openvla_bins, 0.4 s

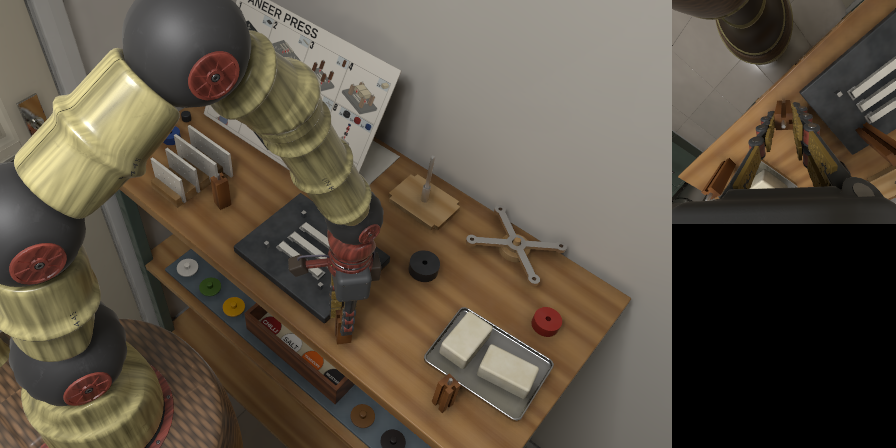R 15 160 1170, -4 62 78, -15 -78 61, 25. Base. Camera 1081, 3 -62 -78

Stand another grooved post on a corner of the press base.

121 98 119 126 156 163 29 128 128 128
